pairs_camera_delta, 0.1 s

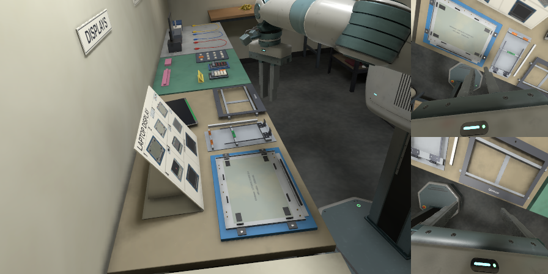R 299 -307 1321, 11 83 54, -27 -50 82, 128. L 205 -136 906, 11 83 54, -59 -39 71, 28. Base. Camera 660, -11 -83 -55

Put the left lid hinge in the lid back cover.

R: position x=+21 y=+5 z=+31 rotation rx=+0.3 ry=+0.0 rz=-0.1 | L: position x=+12 y=+17 z=+44 rotation rx=-0.9 ry=-10.3 rz=-7.1 | base forward=+0 left=+0 turn_left=+0.0
